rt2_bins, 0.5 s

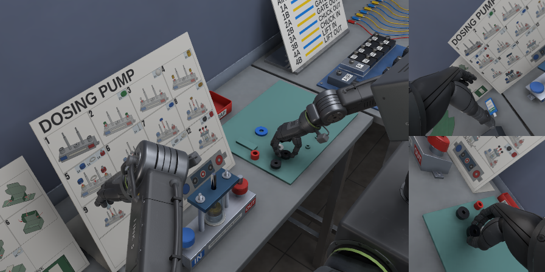R 447 -277 27, 0 0 -100, 90 43 0, 23, tips 13 20 104, 20 55 105, 5 56 105, -8 36 47, -18 35 43. L 438 277 302, 0 0 -100, -100 0 0, 81, tips 13 10 103, 18 -89 104, 3 -90 105, -11 -90 102, -24 -88 86. Base. Camera -7 587 934, 50 -56 -66, -76 -65 -2

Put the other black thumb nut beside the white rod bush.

0 128 129 128 128 128 128 230 128 128 128 128 128 128 128 128 128 128 128 128 128 128 128 128 128 128 128 128 128 0 128 128 128 128 128 128 128 128 128 128 128 128 128 128 128 128 128 128
